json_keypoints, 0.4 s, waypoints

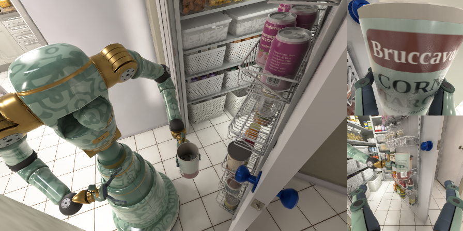R 209 -32 177, 41 91 0, 91 -41 0, 83, tips 0 -61 89, 0 61 90. L 299 195 145, 88 -47 -7, -47 -88 0, 73, tips 0 47 97, 0 -36 97. Camera 541 -22 736, -56 41 -72, 68 72 -11
{"right": {"points": [159.6, -141.2, 177.2, 162.0, -10.6, 177.2, 256.1, -53.1, 177.5], "thumb": [0.0, -61.2, 89.1], "index": [0.0, 61.0, 89.6]}, "left": {"points": [193.4, 251.6, 153.2, 277.5, 154.6, 145.2, 320.8, 236.3, 144.8], "thumb": [0.0, 47.0, 96.8], "index": [0.0, -36.4, 96.8]}}

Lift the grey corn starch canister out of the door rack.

{"right": {"points": [159.4, -141.1, 177.3, 161.8, -10.5, 177.2, 255.8, -53.0, 177.6], "thumb": [0.0, -61.3, 89.0], "index": [0.0, 61.3, 89.4]}, "left": {"points": [190.8, 189.1, 157.3, 232.0, 70.4, 148.5, 293.5, 116.7, 148.6], "thumb": [0.0, 34.9, 99.8], "index": [0.0, -14.5, 95.8]}}
